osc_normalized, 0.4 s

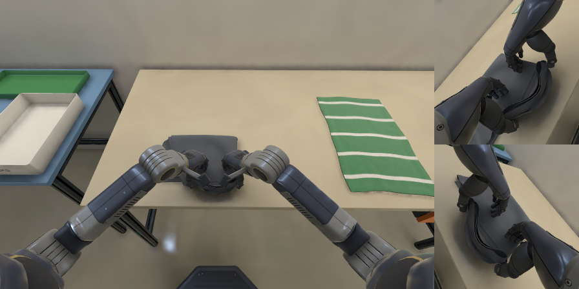R 438 -52 838, -4 1 -100, 89 46 -3, 64, tips 15 7 124, 21 86 125, 4 86 125, -13 87 122, -26 83 111. L 438 66 838, -5 -1 -100, -89 45 4, 64, tips 15 -7 124, 21 -87 125, 4 -86 125, -13 -87 122, -28 -89 109. Base. Head 0 52. Camera 108 0 1436, 61 0 -79, 0 -100 0

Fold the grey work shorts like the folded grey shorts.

[0.021, 0.004, -0.005, -0.044, 0.076, 0.001, -0.34, 0.000, 0.000, 0.000, 0.000, 0.000, 0.000, 0.000, 0.000, 0.000, 0.000, 0.000, 0.000, 0.000, 0.000, 0.000, 0.028, -0.001, -0.007, 0.043, 0.078, -0.002, -0.34, 0.000, 0.000, 0.000, 0.000, 0.000, 0.000, 0.000, 0.000, 0.000, 0.000, 0.000, 0.000, 0.000, 0.000, 0.000, 0.000, 0.000, 0.000, 0.000, 0.000]
